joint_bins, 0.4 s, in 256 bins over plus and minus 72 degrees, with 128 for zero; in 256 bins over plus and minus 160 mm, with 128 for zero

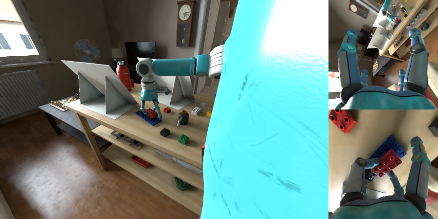R joints 23 57 -26 89 60 -88 -54, 425 -459 47, -1 -2 -100, 28 96 -2, 25, tips 0 -18 122, 75 0 122, 0 20 122, -75 0 122. L joints 26 48 17 101 -60 92 -150, 420 311 407, 13 -96 -26, -96 -7 -26, 126, tips 0 73 123, 73 0 123, 0 -73 123, -73 0 123. Torso joints 481. Base. Head -60 30. Camera 121 -77 339, 44 -75 -50, -86 -51 0

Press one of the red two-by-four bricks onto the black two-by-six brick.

127 126 126 124 126 132 126 19 128 128 127 128 128 128 128 129 129 128 128 128 128 128 128 128 128 128 128 255 128 128 128 128 128 128 128 128 128 128 128 128 128 128 128 128 128 128
